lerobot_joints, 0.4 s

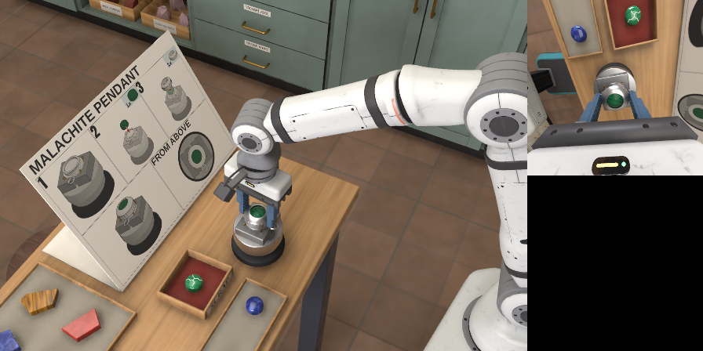R joints -17 17 104 0 59 104, 528 141 105, 0 0 -100, 100 6 0, 50. Torso joints 424. Camera 105 712 1039, 38 -53 -76, -81 -59 0
{"j1.pos": -16.8, "j2.pos": 16.8, "j3.pos": 104.1, "j4.pos": -0.1, "j5.pos": 59.0, "j6.pos": 103.5, "grip.pos": 45, "t1.pos": 423.8}

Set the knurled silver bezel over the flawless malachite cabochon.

{"j1.pos": -16.8, "j2.pos": 17.0, "j3.pos": 104.2, "j4.pos": -0.2, "j5.pos": 58.8, "j6.pos": 154.0, "grip.pos": 36, "t1.pos": 423.7}
